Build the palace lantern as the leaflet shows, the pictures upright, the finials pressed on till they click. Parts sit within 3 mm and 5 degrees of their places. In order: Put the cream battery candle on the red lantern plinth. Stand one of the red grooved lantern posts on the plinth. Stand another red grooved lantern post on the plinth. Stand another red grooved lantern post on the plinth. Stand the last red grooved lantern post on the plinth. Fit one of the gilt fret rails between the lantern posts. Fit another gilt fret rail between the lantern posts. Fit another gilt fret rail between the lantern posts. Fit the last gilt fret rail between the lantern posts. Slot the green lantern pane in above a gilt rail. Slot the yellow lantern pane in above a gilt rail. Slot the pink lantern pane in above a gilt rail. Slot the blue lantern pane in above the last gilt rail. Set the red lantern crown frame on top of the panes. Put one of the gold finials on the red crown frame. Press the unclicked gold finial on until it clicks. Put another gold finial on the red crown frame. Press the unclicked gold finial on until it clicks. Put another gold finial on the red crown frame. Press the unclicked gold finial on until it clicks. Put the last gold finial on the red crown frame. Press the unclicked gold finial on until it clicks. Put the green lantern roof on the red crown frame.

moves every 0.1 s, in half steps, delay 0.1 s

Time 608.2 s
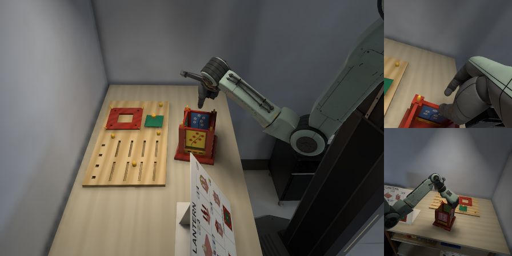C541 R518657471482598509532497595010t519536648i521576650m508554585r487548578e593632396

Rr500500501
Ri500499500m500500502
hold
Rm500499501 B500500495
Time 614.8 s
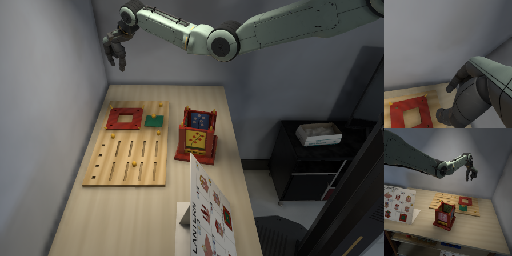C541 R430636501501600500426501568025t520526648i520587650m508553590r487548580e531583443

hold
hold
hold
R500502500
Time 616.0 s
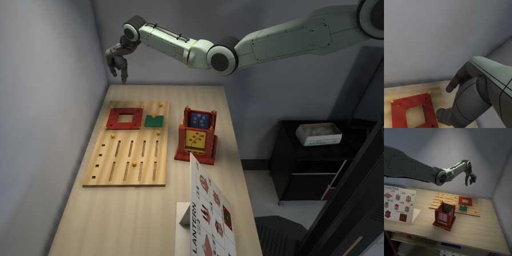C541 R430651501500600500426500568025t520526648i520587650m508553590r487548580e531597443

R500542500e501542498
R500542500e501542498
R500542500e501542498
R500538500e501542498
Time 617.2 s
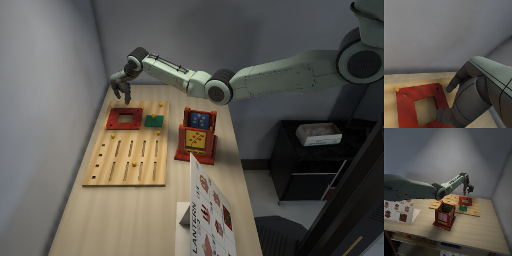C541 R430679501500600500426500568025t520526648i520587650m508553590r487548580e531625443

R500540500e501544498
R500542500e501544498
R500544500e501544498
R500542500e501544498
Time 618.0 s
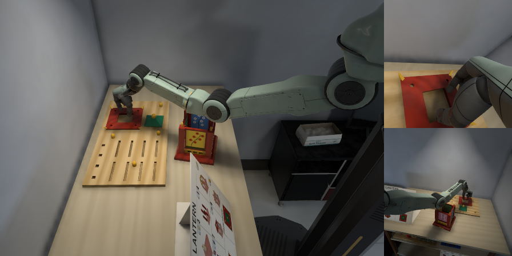C541 R430696501500600500426500568025t520526648i520587650m508553590r487548580e531643443

hold
hold
hold
R499526502
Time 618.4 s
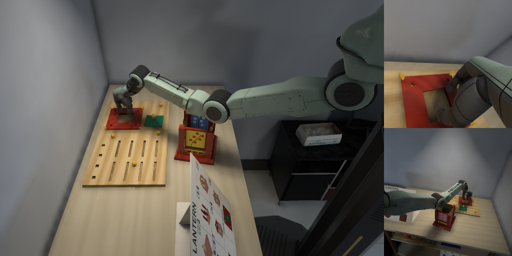C541 R430696501500600500426500568025t520526648i520587650m508553590r487548580e531643443

R495546504503500499500
R497542505
R499526502
R500514500
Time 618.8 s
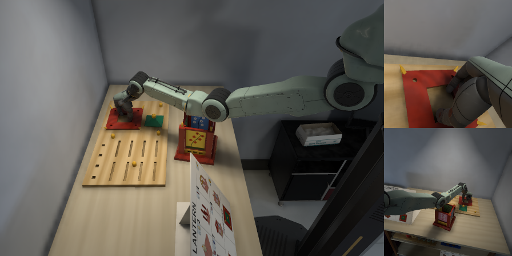C541 R430704502500600501426500568025t520526648i520586650m508553590r487548580e531641444

hold
hold
Rt500498501i500503500
Rt500494501i500507500
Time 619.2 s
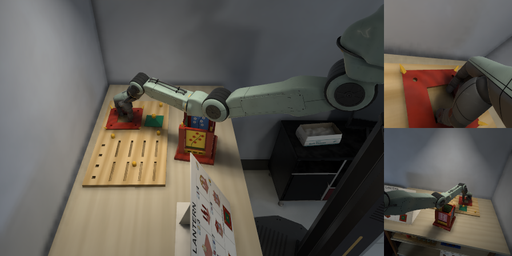C541 R430704502500600501426499568025t520525648i520587650m508553590r487548580e531641444

Rt499489501i499512500
Rt499483500i499511500
Rt500479499i500514499
Rt500473498i500519499
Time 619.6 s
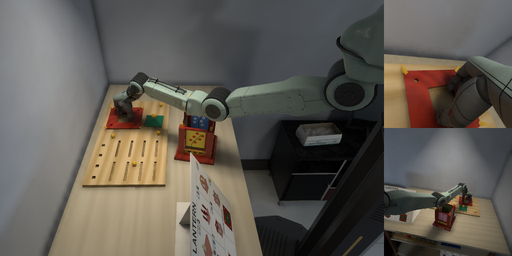C541 R429704502500600501426499568031t520522648i520592650m508553590r487548580e530641444

Rt500467498i500526499
Rt500464497i500530498
R502508497t500461496i500534497
Rt499459495i499538496
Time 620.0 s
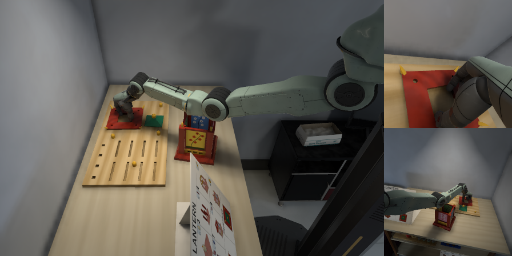C541 R430704502500600501427500568033t520520649i521591650m508553590r487548580e530641444

Rt500456493i499542494
Rt500453492i499545493
Ri499549491
Rt502455492i499552488
Rt502457493i499554487
Rt502460493i499553486
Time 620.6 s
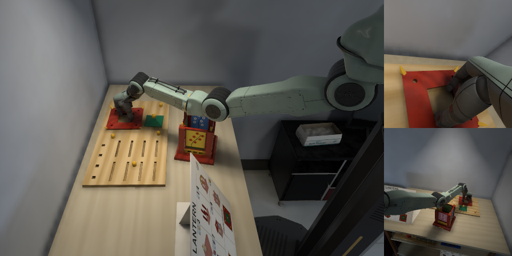C541 R430703501500600501426499568032t521521650i520592653m508553590r487548580e531642443

Rt502461494i499551486
Rt503463494i499548486
Rt501472498i500537492
Rt499495501i500506499m500500497r500500498
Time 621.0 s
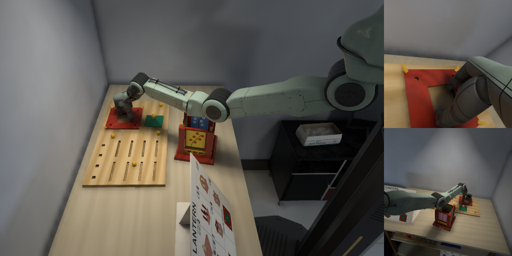C541 R430704501500600501426499568030t522525648i520597654m508553590r487548580e531642443

Rt499512499i501484498m500499496r500500496
Rt499518497i502476496m500500496
Rt500513497i502479495m500500496r500500496
Rt498467502i499527496m500500503r500500504
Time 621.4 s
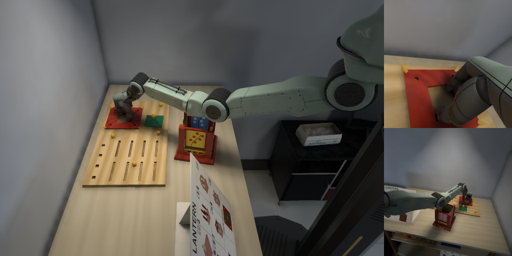C541 R429704502499600502426498568009t521539646i521581652m508553585r487548576e531642443

Rt498462503i498540497m500500503
Rt499470501i498543496r500500504
Rt499473499i499527497m500500502
Rt498468498i498529496
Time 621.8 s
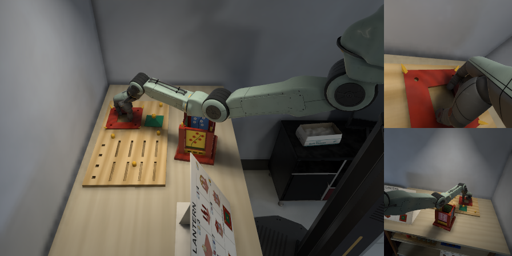C541 R430704501500600501426499568030t521525649i520596650m508552588r487548580e531642443

Rt498464497i498532495
Rt498460496i498535494
R503508499t498457495i499538494
R503502499t499453494i499541493
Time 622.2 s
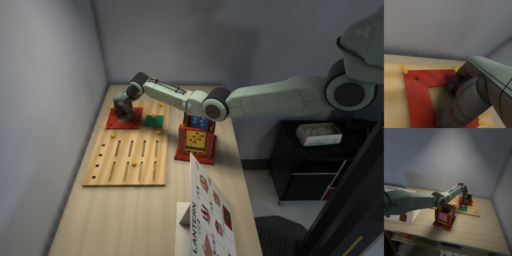C541 R429704502500600501426500568031t520523649i520595650m508552589r487548580e530641444

R503492499t500449492i499544491e503490499
R501476498t500449491i499547490e503470499
R500458500t500450491i499551489e500458500
R501448498t500452492e500458500
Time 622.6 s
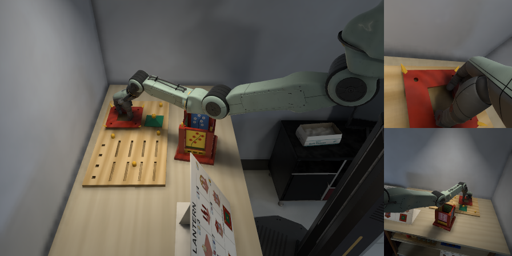C541 R430699501500600501426500568031t521522650i520594650m508552589r487548580e531636443

R500444500t501455493e500460500
R500450500t502456493i500550488e500460500
R500458500t502458494e500458500
R500460500t502460494e499456502
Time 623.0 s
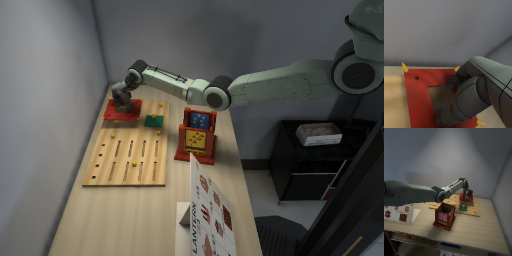C541 R430688501500600501426500568030t522525649i521596651m508552589r487548580e531627443

R500458500t504461495e499458502
R500458500t505462496e500460500
R500458500t503463496i498546487e500460500
R500458500t499462497e500460500
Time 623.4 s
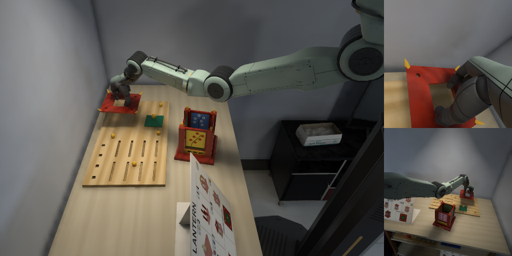C541 R430679501500600501426500568029t525529647i521601651m508552589r487548580e531617443

R500460500t500461497e500460500
R500460500t500460498e500460500
R500460500t498460499i498542488e500460500
R501460498t498460499e500460500
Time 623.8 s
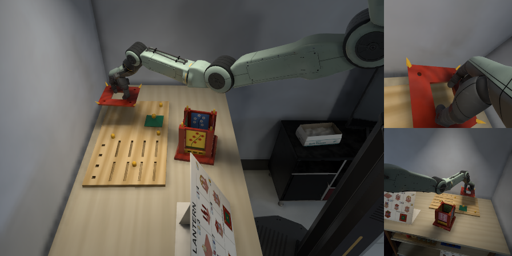C541 R430670501500600501426500568028t524530645i520603651m508552589r487548580e531608443

R501466498e500458500
R500478500e499466502
hold
hold
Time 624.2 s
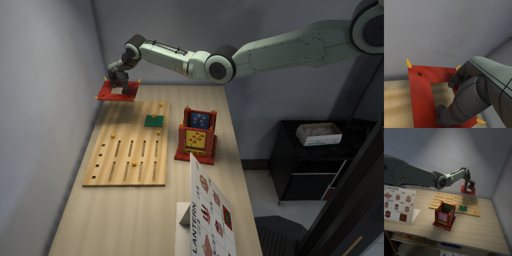C541 R430665501500600501426500568028t523531646i520603651m508552589r487548580e531601443

R500498500
hold
hold
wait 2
Ri499541488
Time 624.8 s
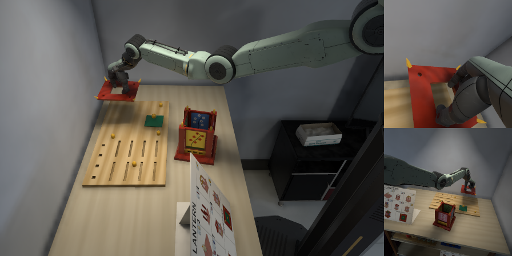C541 R430665501500600501426500568028t523531646i520603651m508552589r487548580e531602443

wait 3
R517496491i500541488
R533492482500502500500
R545494477500504500500
R551490474500504500500
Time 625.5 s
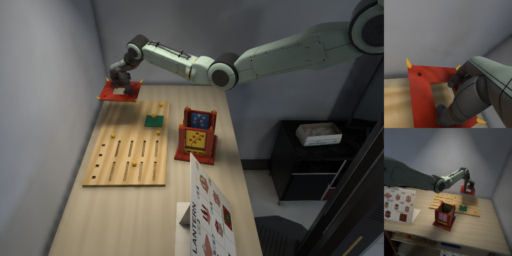C541 R434664499500600501427499569028t523531646i520603651m508552590r487548580e537613440

R555492471498504499500
R558492470498504499500
R565490465498504499500
R572488462499504497500
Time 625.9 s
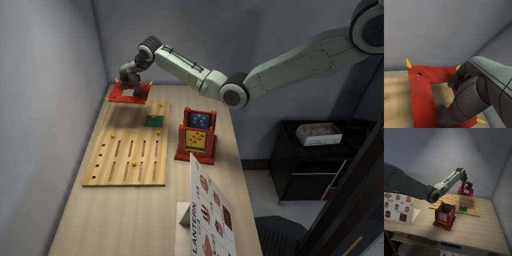C541 R447662492499600501430499571028t523531646i520603651m508552590r487548580e548626434

R581486458499506497500i499541488
R590486454499506497500
R593486453499506497500
R593486453498508499500
